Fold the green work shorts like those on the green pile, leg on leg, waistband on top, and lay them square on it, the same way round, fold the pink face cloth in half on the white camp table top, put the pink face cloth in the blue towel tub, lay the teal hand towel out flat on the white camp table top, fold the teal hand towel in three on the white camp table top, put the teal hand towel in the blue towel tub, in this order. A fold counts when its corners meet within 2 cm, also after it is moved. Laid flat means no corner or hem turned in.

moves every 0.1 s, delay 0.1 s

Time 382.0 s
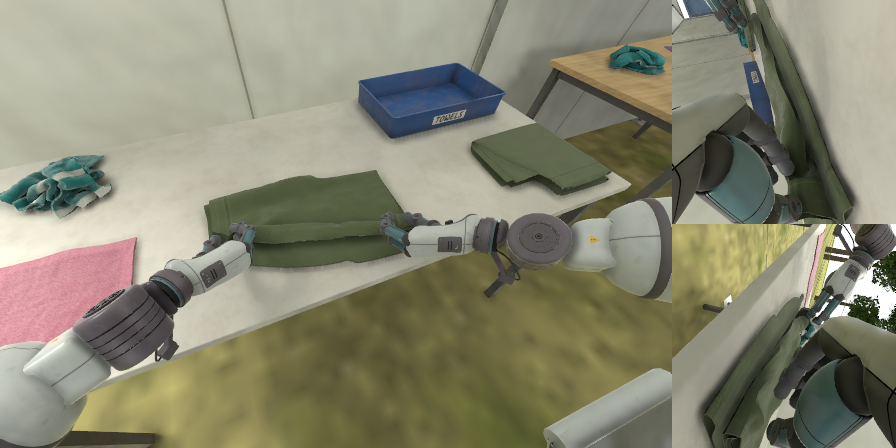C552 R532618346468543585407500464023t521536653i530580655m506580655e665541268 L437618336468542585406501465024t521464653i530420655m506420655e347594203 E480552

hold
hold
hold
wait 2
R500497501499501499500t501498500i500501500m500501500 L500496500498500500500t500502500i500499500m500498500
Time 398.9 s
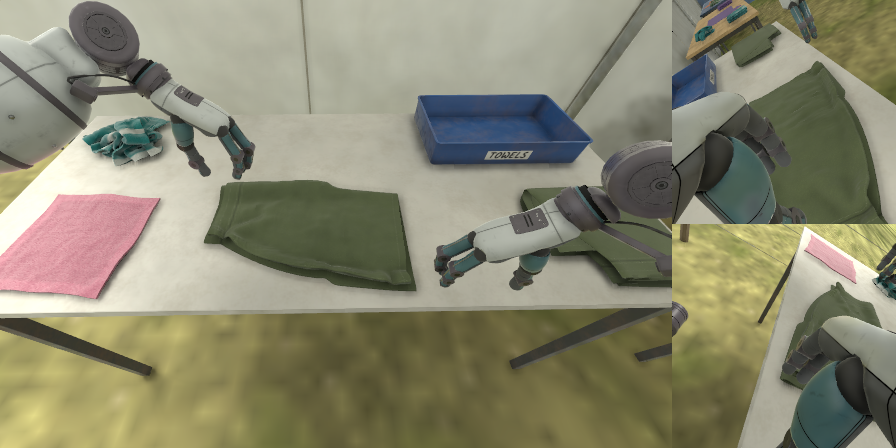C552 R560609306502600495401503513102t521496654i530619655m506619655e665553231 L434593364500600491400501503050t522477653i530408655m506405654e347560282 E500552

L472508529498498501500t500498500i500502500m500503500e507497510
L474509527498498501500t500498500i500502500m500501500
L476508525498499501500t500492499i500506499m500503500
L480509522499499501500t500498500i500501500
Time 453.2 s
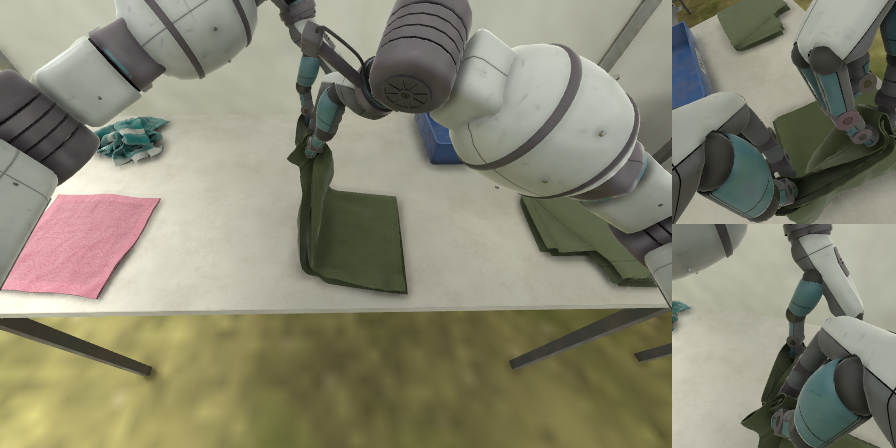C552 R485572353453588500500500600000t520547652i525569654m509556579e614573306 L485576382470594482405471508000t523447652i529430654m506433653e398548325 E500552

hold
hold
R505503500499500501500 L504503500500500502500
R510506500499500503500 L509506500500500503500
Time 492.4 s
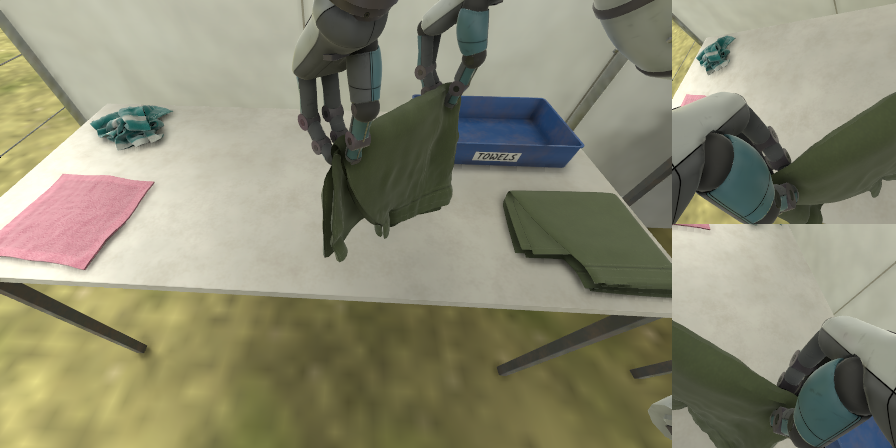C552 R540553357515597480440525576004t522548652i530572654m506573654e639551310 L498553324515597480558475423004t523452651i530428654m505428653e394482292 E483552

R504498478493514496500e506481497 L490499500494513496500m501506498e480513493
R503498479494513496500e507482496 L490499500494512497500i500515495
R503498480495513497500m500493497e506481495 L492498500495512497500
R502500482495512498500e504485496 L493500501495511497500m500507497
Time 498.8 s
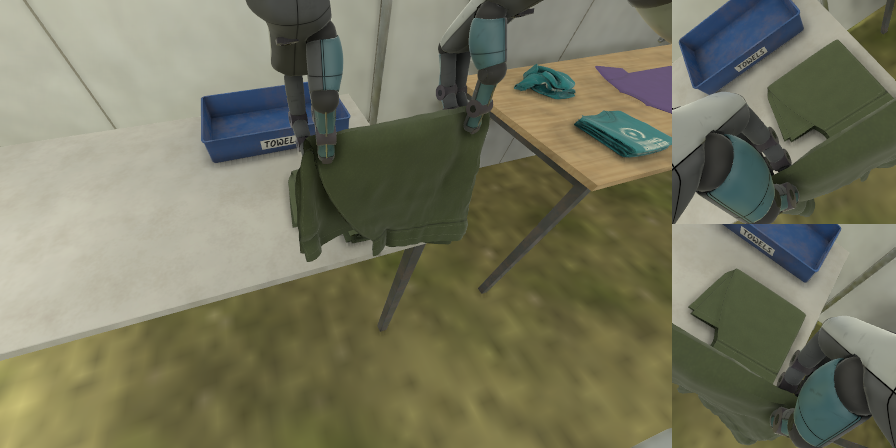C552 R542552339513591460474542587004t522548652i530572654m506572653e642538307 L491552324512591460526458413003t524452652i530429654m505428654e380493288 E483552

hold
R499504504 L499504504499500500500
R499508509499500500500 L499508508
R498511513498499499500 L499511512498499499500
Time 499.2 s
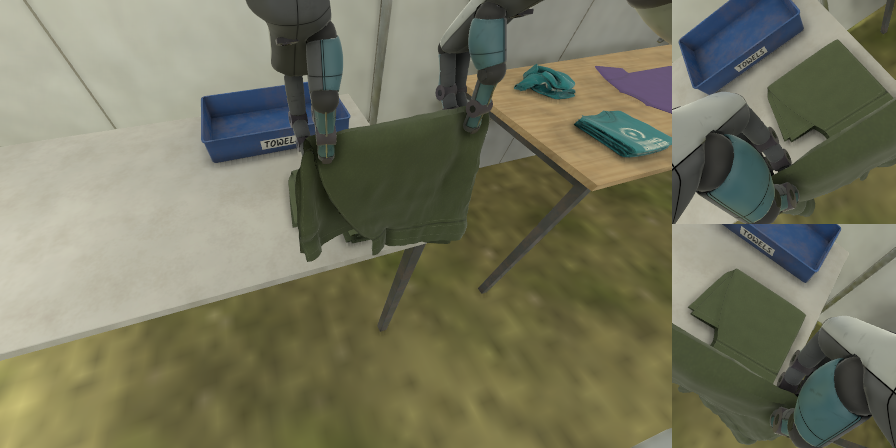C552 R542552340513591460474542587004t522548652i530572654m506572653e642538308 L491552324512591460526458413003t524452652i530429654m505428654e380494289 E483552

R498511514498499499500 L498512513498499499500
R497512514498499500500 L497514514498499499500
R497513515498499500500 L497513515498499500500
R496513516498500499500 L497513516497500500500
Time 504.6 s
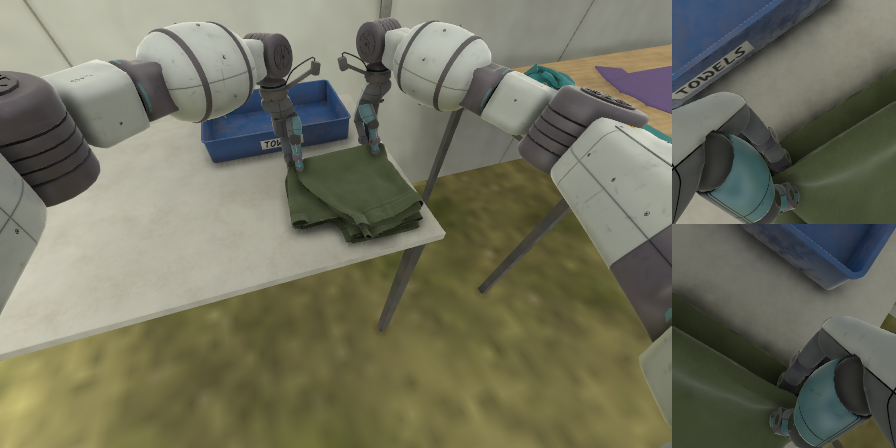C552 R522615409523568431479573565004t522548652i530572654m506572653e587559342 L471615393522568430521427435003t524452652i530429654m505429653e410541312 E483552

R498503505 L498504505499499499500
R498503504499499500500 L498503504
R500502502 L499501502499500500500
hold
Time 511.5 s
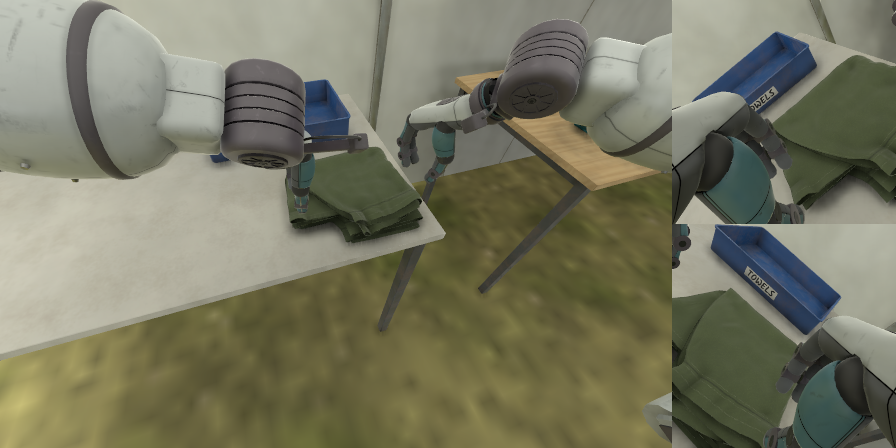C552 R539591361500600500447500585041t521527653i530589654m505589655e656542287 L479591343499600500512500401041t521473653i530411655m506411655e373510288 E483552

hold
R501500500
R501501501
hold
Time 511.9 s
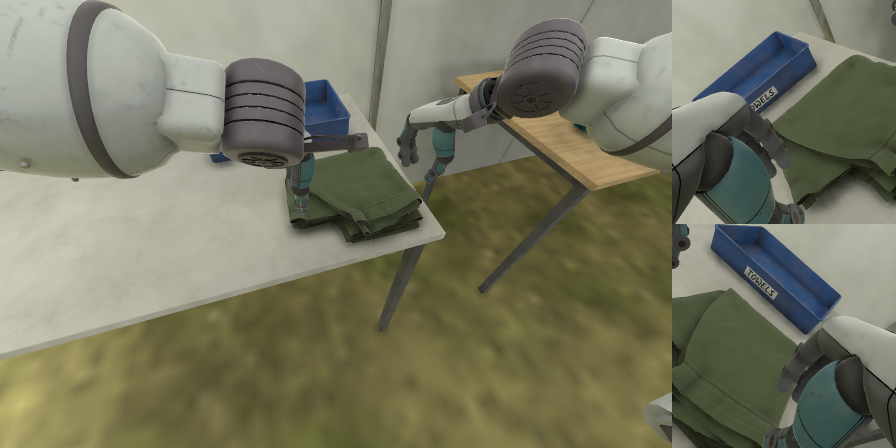C552 R539591361500600500447500585041t521527653i530589654m505589655e656542287 L479591343499600500512500401041t521473653i530411655m506411655e373510288 E483552

hold
hold
R498500495500497500500
R496500491501493500500
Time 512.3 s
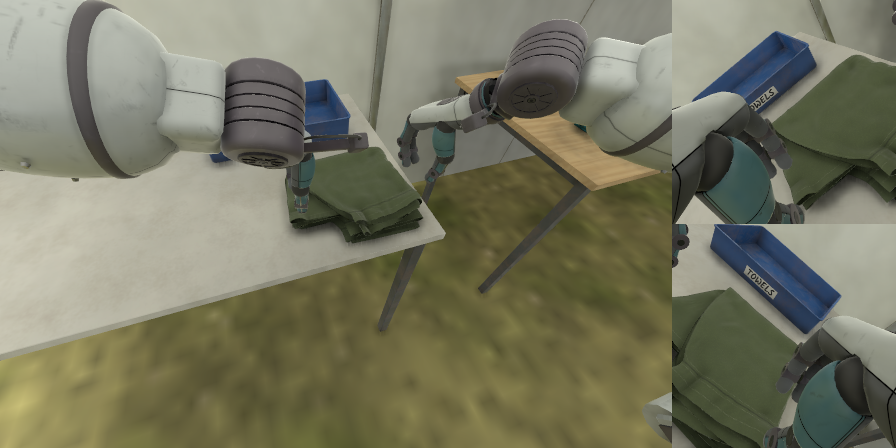C552 R539591362500600500447500585041t521527653i530589654m505589655e656542287 L479591343499600500512500401041t521473653i530411655m506411655e373510288 E483552

R496501489502491500500
R495501487501490500500
R495502486501489500500
R494502486502488500500t500499500m500501500
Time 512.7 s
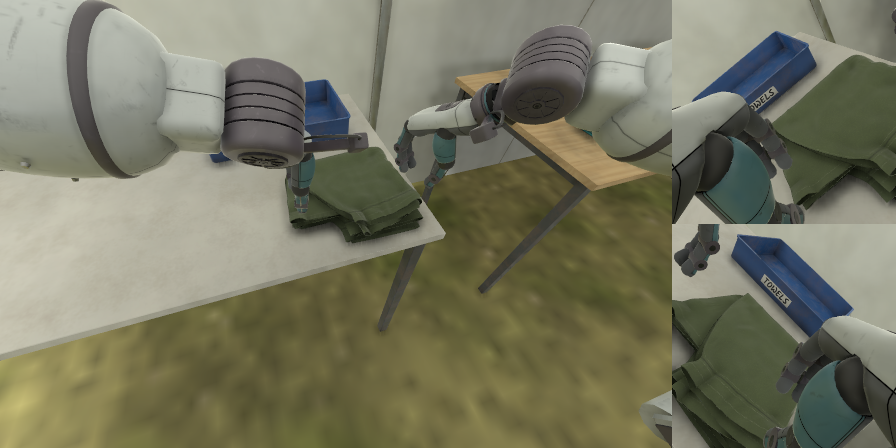C552 R537592357500600502437499578041t521527653i530589654m505589655e657541285 L479591343499600500512500401041t521473653i530411655m506411655e373510288 E483552

R495503485502488500500
R494503485501487500500
R494504484501486500500
R494505484502485500500
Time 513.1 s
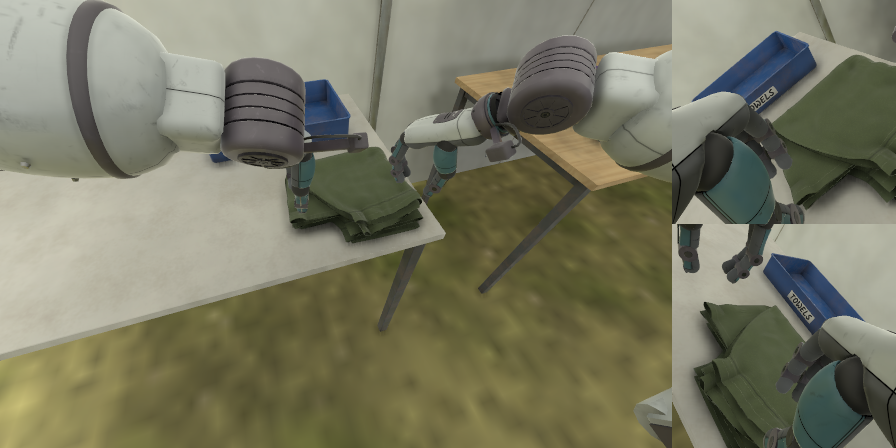C552 R535593351500600505424497565042t521527653i530589654m505590655e659540282 L479591343499600500512500401041t521473653i530411655m506411655e373510288 E483552

R494506485502485500500
R494506486502485499500i500501500
R494507486502484499500
R494508487502483500500
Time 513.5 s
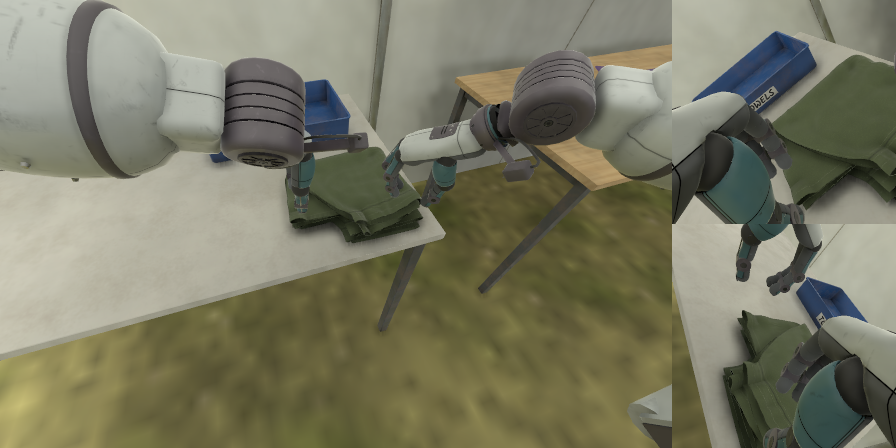C552 R532595344500600508412496547042t521527653i530589655m505590655e659539281 L479591343499600500512500401041t521473653i530411655m506411655e373510288 E483552

R495508488502483500500
R495508489502484500500
R494509491502484500500
R495510493502484499500
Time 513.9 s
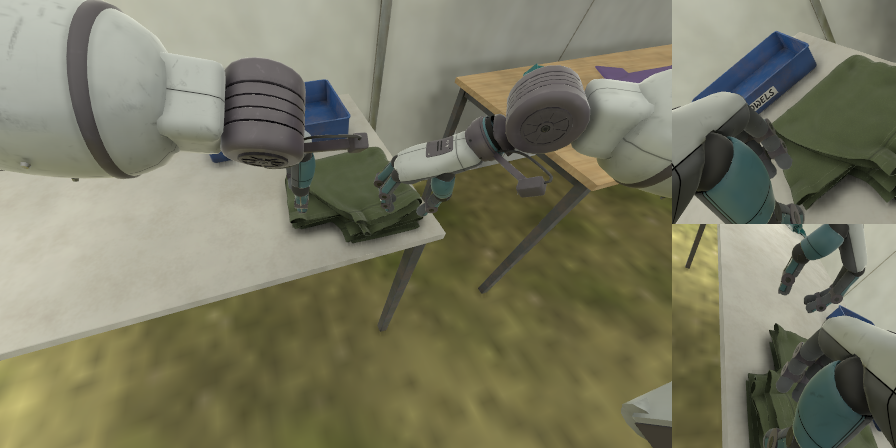C552 R530598339497599511403495523043t521527653i530590655m505590655e659540281 L479591343499600500512500401041t521473653i530411655m506411655e373510288 E483552

R495510494502486499500
R495510495501488499500
R495510495501490499500
R496512495502491499500
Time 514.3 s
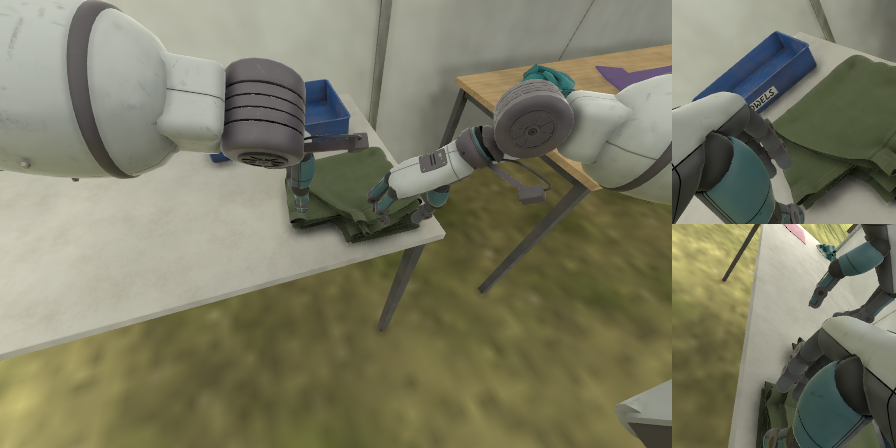C552 R527603337496599514400495502043t521527653i530590655m505590655e658543284 L479591343499600500512500401041t521473653i530411655m506411655e373510288 E483552

R496513496502492499500e497502506
R496514497502492499500
R497513498502492499500
R497514497501493499500
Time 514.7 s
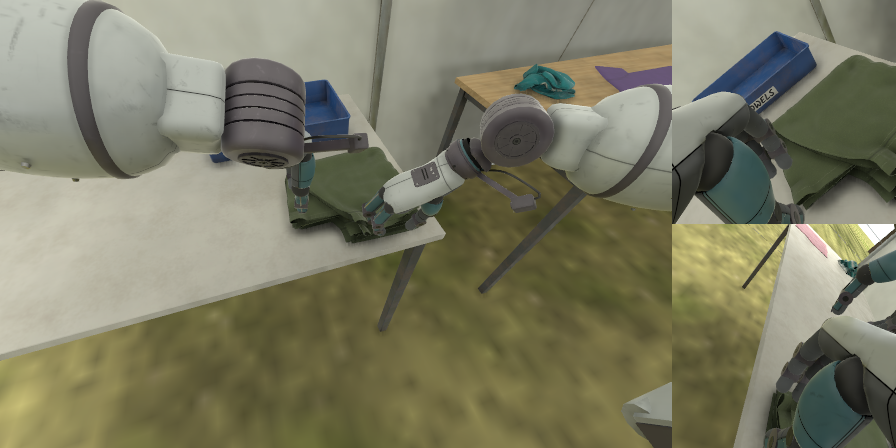C552 R525609335495598517401497487043t521527653i530590655m505590655e656545287 L479591343499600500512500401041t521473653i530411655m506411655e373510288 E483552

R497514497501493499500
R497513497502493499500
R498512498502494499500
R499512499501495499500
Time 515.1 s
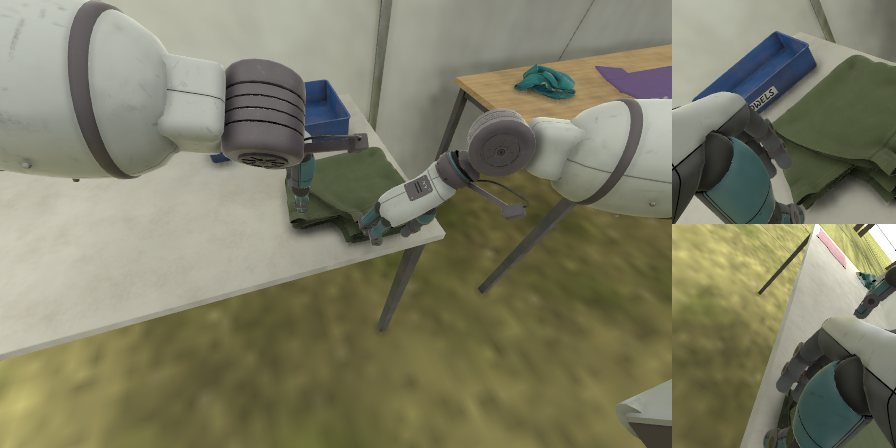C552 R524614334495598518402499478043t521527653i530590655m505590655e655548289 L479591343499600500512500401041t521473653i530411655m506411655e373510288 E483552

R499511499501495500500
R499509500501496500500
R499505500
hold
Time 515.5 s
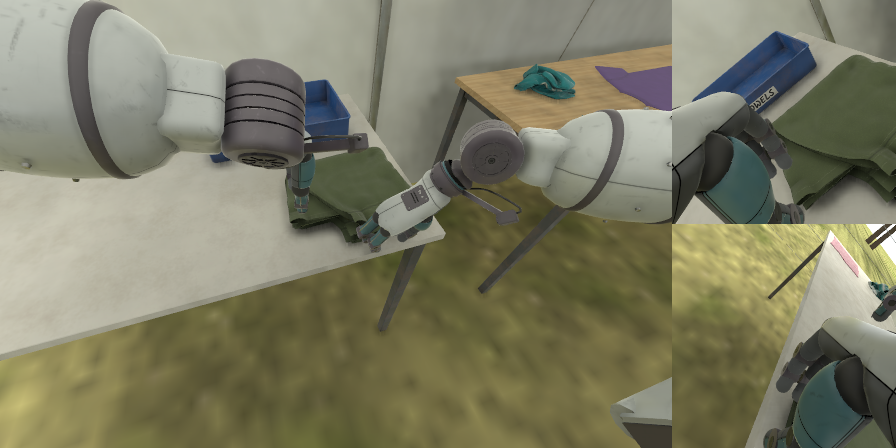C552 R524619333494598519404500471043t521527653i530590655m505590655e654550290 L479591343499600500512500401041t521473653i530411655m506411655e373510288 E483552

R500500500
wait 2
R499500501
R498500503
R498500504
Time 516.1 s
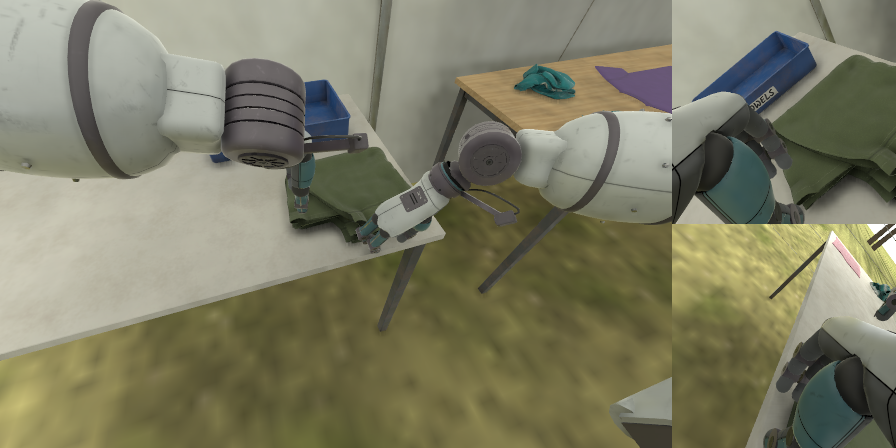C552 R524619334494598519404500471043t521527653i530590655m505590655e653550291 L479591343499600500512500401041t521473653i530411655m506411655e373510288 E483552

R498500504
R497500504
R497500505
R497500506
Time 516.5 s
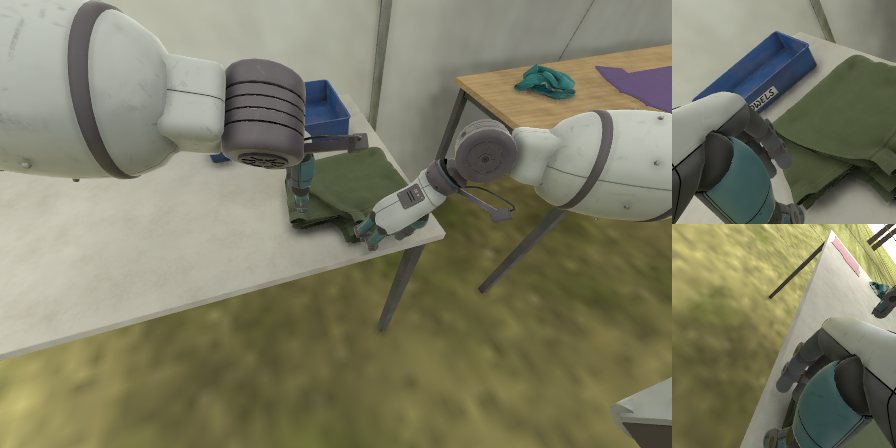C552 R523619335494598519404500471043t521527653i530590655m505590655e652551292 L479591343499600500512500401041t521473653i530411655m506411655e373510288 E483552

R496500506
R496500506
R497500506
R497500506
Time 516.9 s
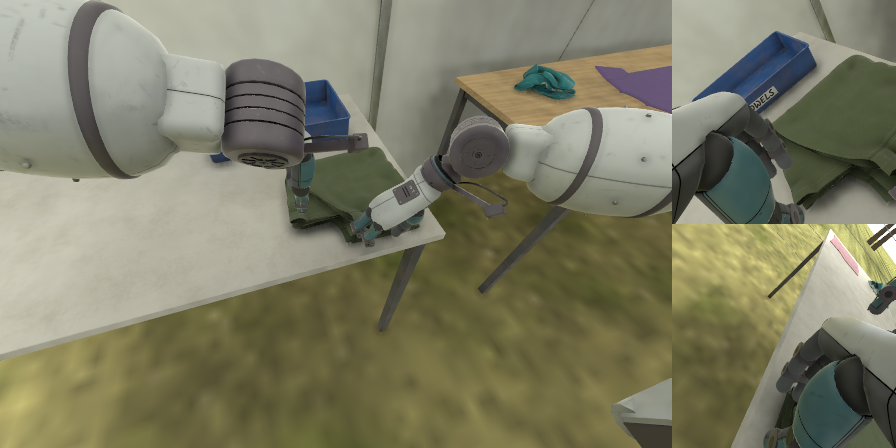C552 R521619338494598519404500471043t521527653i530590655m505590655e650553294 L479591343499600500512500401041t521473653i530411655m506411655e373510288 E483552

R496500506
R496500505501499500500
R497501505
R497501505500500500500m501500500
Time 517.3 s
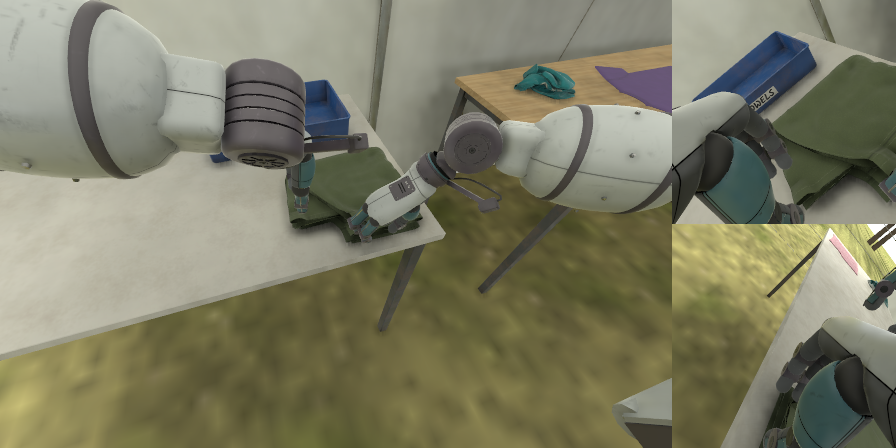C552 R520619340494598520404500470043t521527653i530590655m505590655e649554296 L479591343499600500512500401041t521473653i530411655m506411655e373510288 E483552

R497500505
R498500504
R498500503
hold
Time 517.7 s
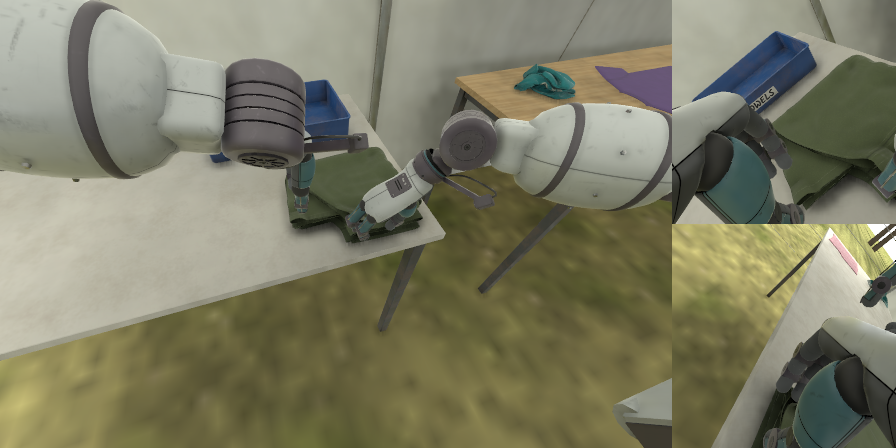C552 R519619342494598520405500470043t521527653i530590655m506590655e648555298 L479591343499600500512500401041t521473653i530411655m506411655e373510288 E483552

hold
Rm499501500
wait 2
R502500496
R503500491
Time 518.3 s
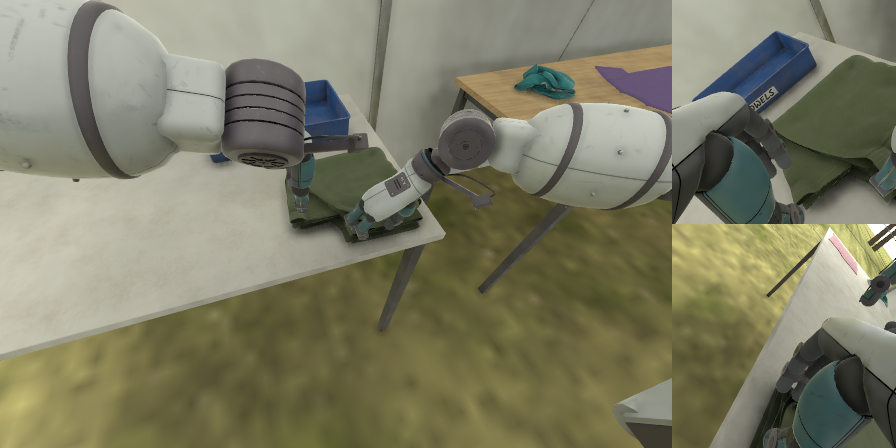C552 R518619343494598520404500470043t521527653i530590655m506590654e648555298 L479591343499600500512500401041t521473653i530411655m506411655e373510288 E483552

R505499488
R506498488
R507497491m500499500
R507496494500501500500
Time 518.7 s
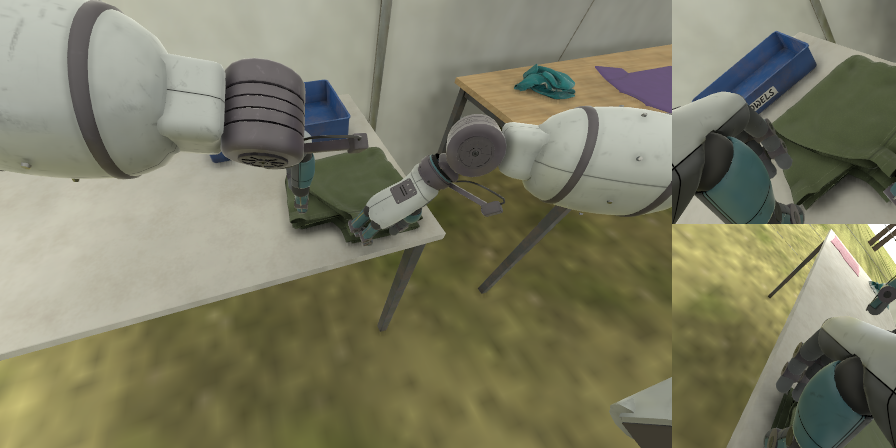C552 R521619338494598520404500470043t521527653i530590655m505591654e650553295 L479591343499600500512500401041t521473653i530411655m506411655e373510288 E483552

R507494498498504499500
R509492502495507499500
R512489505493508499500
R515486507493508499500
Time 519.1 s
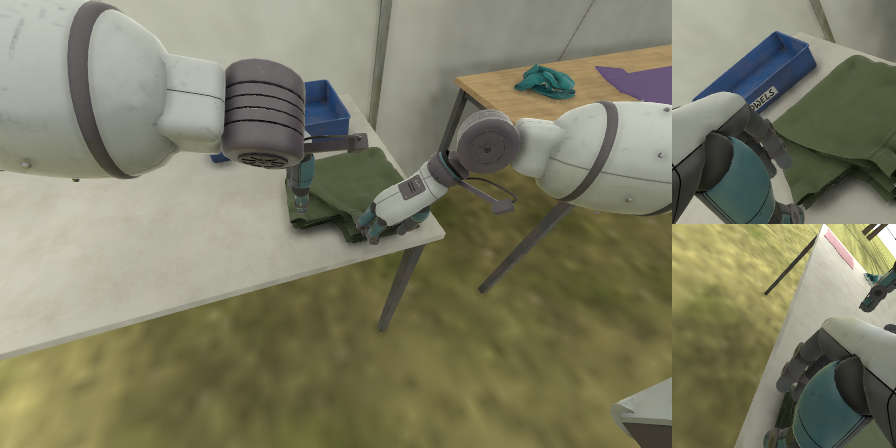C552 R524616337496599516403500477043t521527653i530590655m506590654e652551292 L479591343499600500512500401041t521473653i530411655m506411655e373510288 E483552

R518484508493508499500
R519482508494508499500
R520481509494507499500
R520481509495506499500
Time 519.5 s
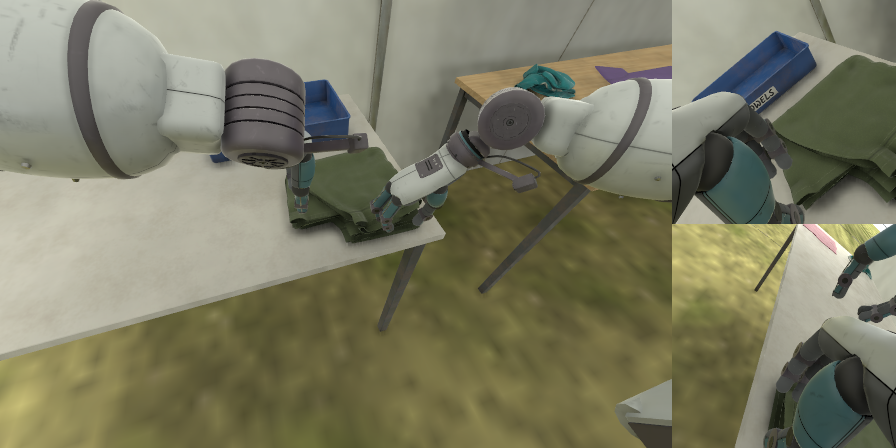C552 R532609340499600507401500489043t521527653i530590655m506590654e655546288 L479591343499600500512500401041t521473653i530411655m506411655e373510288 E483552

R518483508496506499500
R515486508496505499500
R509492504
hold
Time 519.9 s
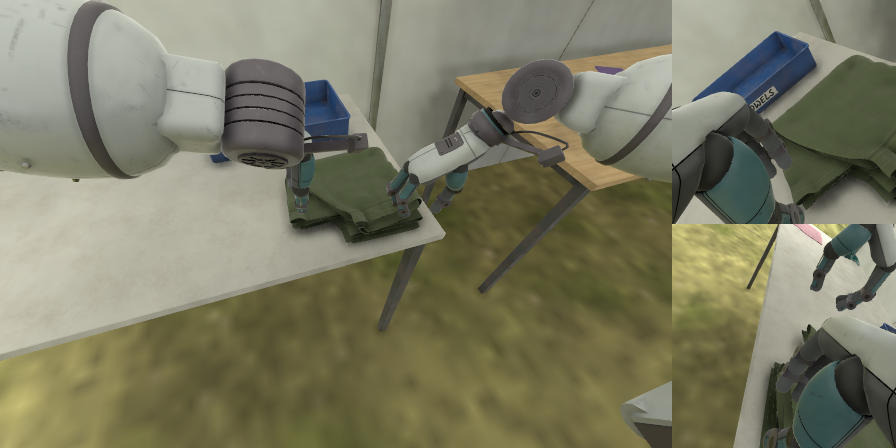C552 R539602343500600500400500496043t521527653i530590655m506590654e657543285 L479591343499600500512500401041t521473653i530411655m506411655e373510288 E483552

hold
hold
hold
L499501499500503500500
R500500501 L498502498500507501500
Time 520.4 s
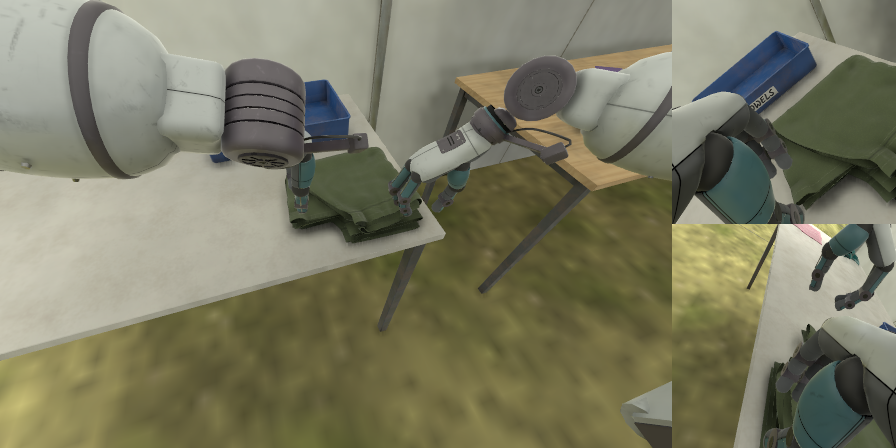C552 R539602343500600500400500496043t521527653i530590655m506590654e658542284 L479591343499600500512500401041t521473653i530411655m506411655e373510288 E483552

L497502497501509501500
L497502497501510501500
L497503496501511500500e491499490
L497504497501512501500e490500490
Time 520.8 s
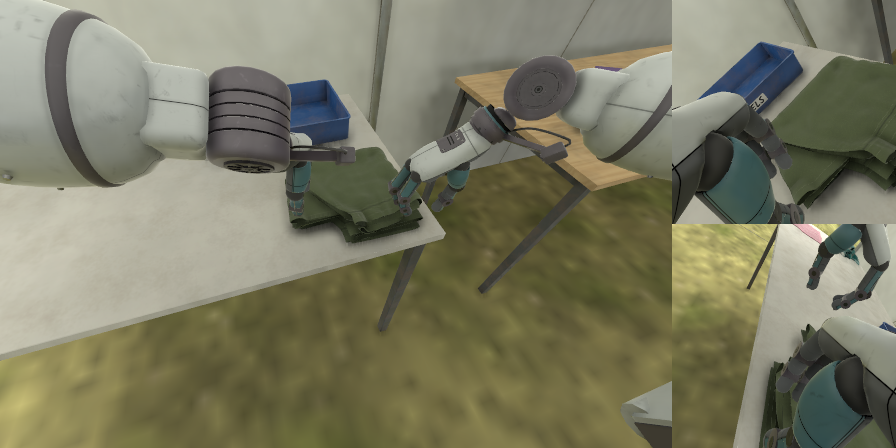C552 R539602343500600500400500496043t521527653i530590655m506590654e658542284 L478592342498600501498501400041t521473653i530411655m506411655e370511286 E483552

L496505497501512501500e488502489
L497506496501513501500
L496506496501514501500
L496507496501515501500
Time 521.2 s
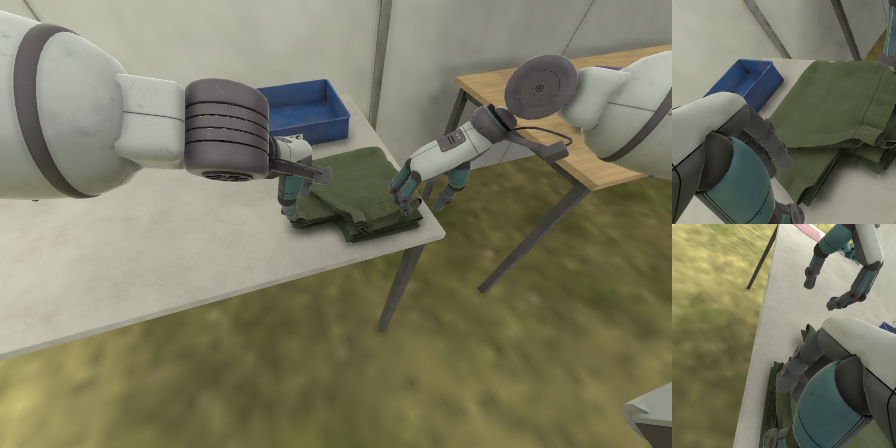C552 R539601343500600500400500496043t521527653i530590655m506590654e658542284 L477594340496600504479503402041t521473653i530411655m506411655e365511281 E483552

L496507496501515501500
L496508496501516501500e489503488
L497509497502516501500e490502489
L496509497502516501500t500501500i500499500m500499500e491500489
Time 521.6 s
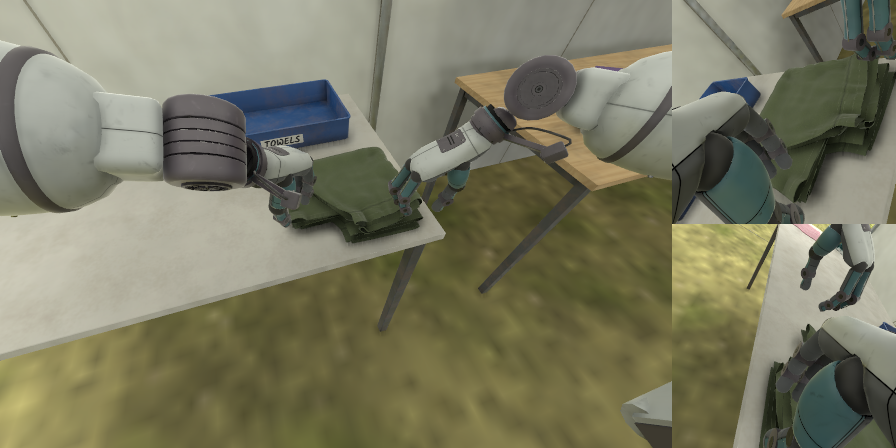C552 R539602343500600500400500496043t521527653i530590655m506590654e658543284 L475598339495600507457504410041t521473653i530411655m506411655e360513277 E483552

L496511496501516501500
L496510497501516501500
L496511497501517501500
L497510497501517501500
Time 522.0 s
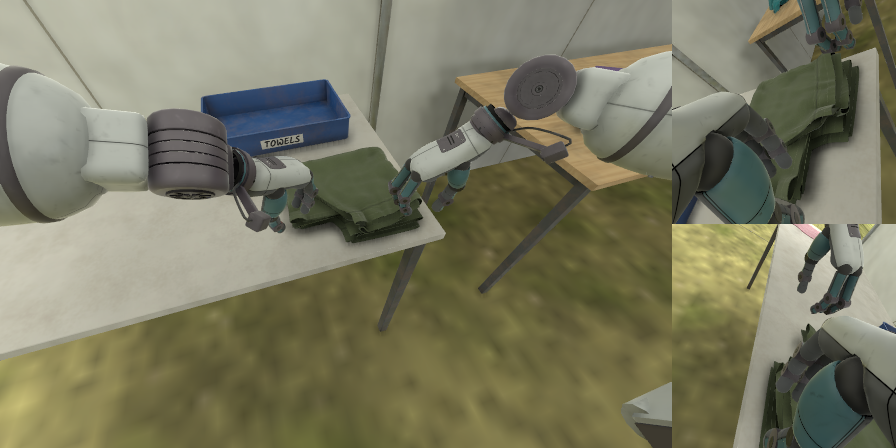C552 R539601343500600500400500496043t521527653i530590655m506590654e658542284 L473602338495599510436505423043t521474653i530410655m506410655e357513272 E483552

L497511498501516501500e500493497
L497511498501515502500
L497512498501513502500
L497512498501511502500
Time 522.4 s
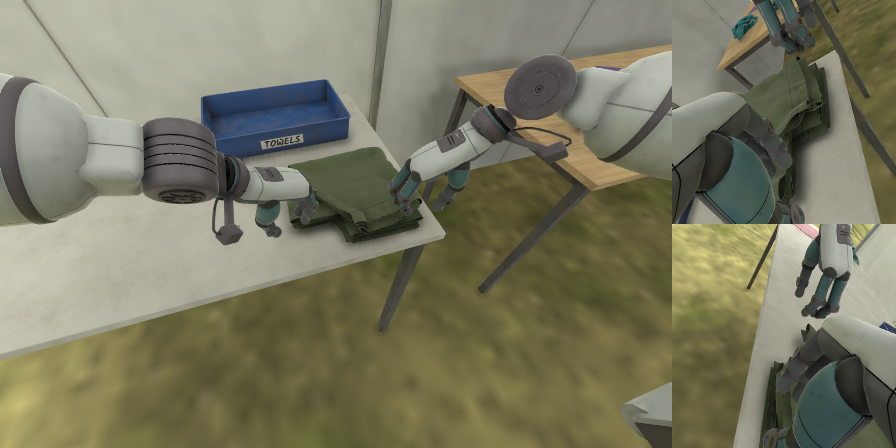C552 R539601343500600500400500496043t521527653i530590655m506590654e658542284 L472607337495599514420504440043t521474653i530410655m506410655e356511271 E483552

L497513498501510502500
L497513498501509502500
L498514498501508502500
L498513499501508502500
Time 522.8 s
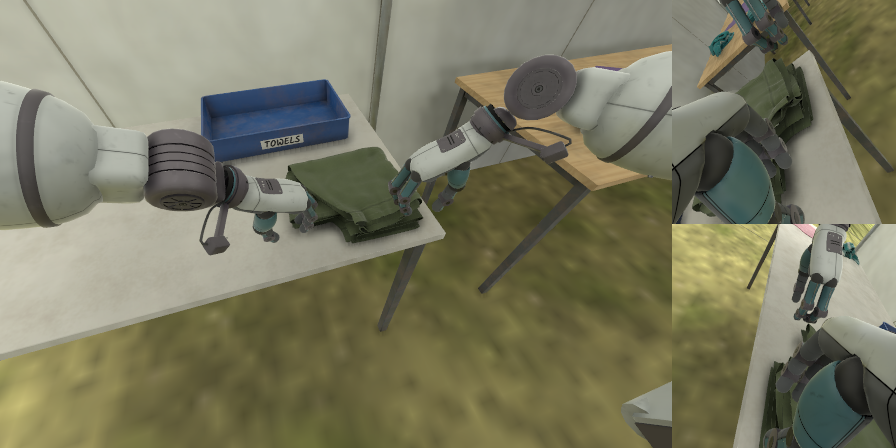C552 R539601343500600500400500496043t521527653i530590655m506590654e658542284 L471612336494599516412503453043t521474653i530410655m506410655e357510272 E483552

L498513499501508502500e505494505
L498513499501507501500e507493506
L499512499501507501500e504501505
L499511499501507502500e502505504
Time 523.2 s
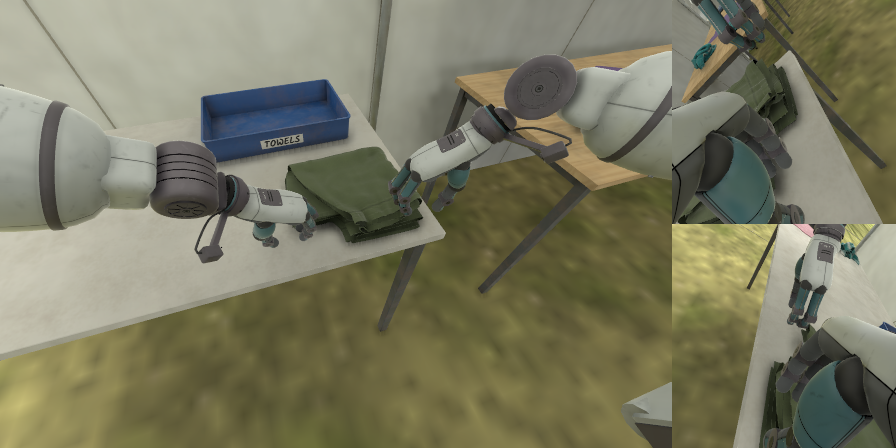C552 R539601343500600500400500496043t521527653i530590655m506590654e657542284 L470618336494598518407501463043t521474653i530410655m506410655e359508274 E483552

L499511499500506502500e500507503
L499509500500504501500e501508503
L499504501e500506501
L500502499500501500500
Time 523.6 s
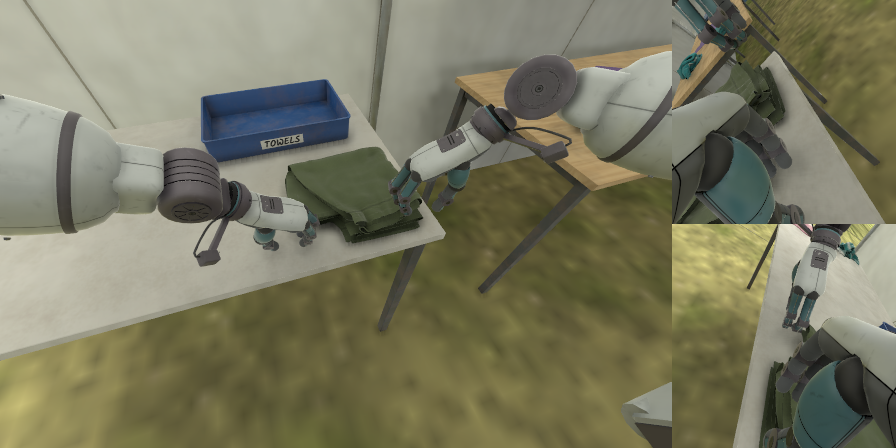C552 R539602343500600500400500496043t521527653i530590655m506590654e658543284 L470622336494598520405500470043t521474653i530410655m506410655e359511275 E483552

L500501499
hold
hold
L500500501
L499500503
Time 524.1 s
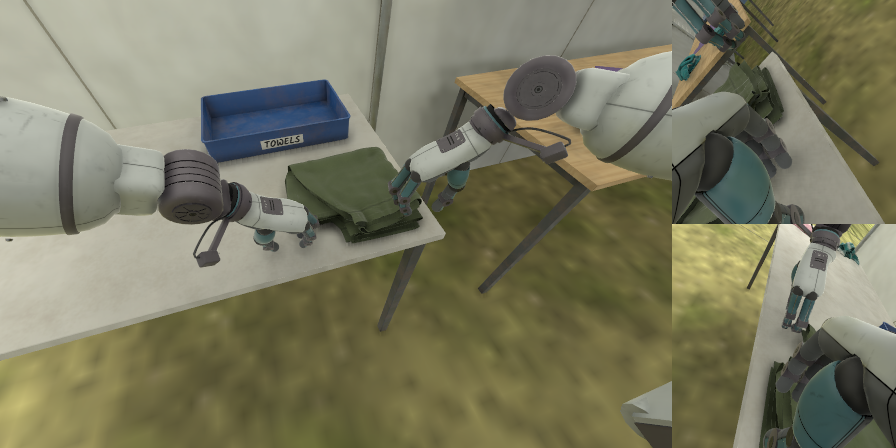C552 R539602343500600500400500496043t521527653i530590655m506590654e657542284 L470622336494598520404500471043t521474653i530410655m506410655e359511275 E483552

L498500504e498504499
L498500504e498507499
L498500505e496509498
L498500505e498509499
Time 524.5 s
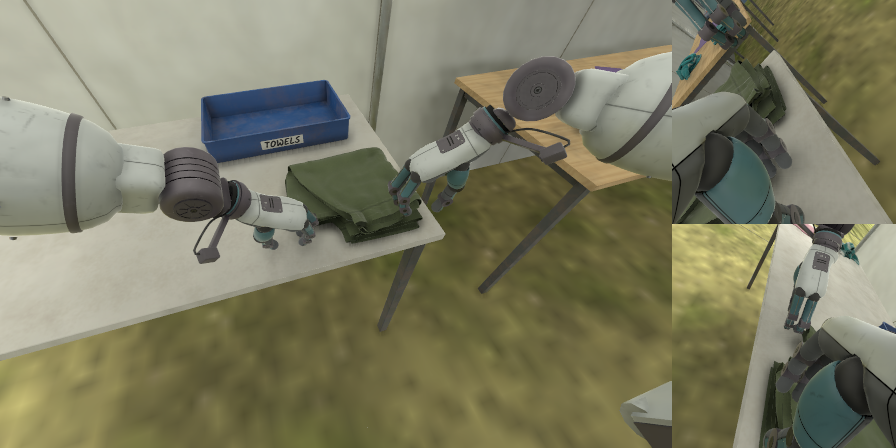C552 R539602343500600500400500496043t521527653i530590655m506590654e657542284 L469623337494598520404500471043t521474653i530410655m506410655e359513275 E483552

L498500506
L498500505
L498498506
L498500505
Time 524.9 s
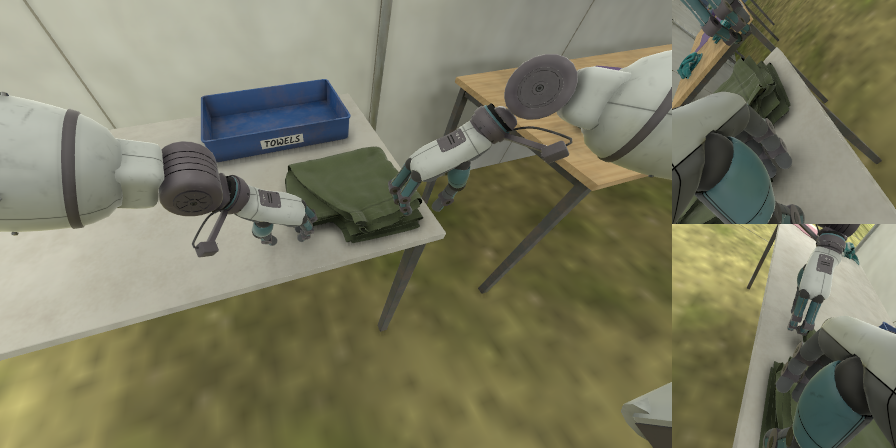C552 R539601343500600500400500496043t521527653i530590655m506590654e658542284 L468622339494598520404500471043t521474653i530410655m506410655e358514275 E483552

L498501505
L498500505
L498500504
L499500503
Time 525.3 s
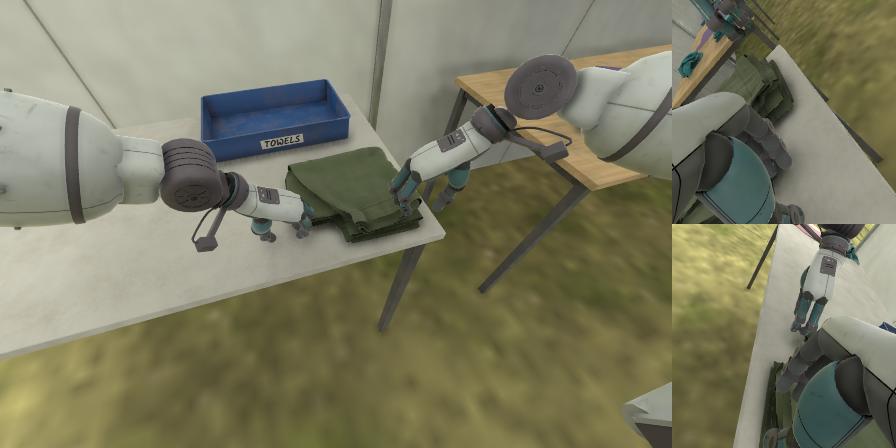C552 R539601343500600500400500496043t521527653i530590655m506590654e658542284 L467622342494598520404500471043t521474653i530410655m506410655e359514275 E483552

hold
L500500501
hold
hold
hold
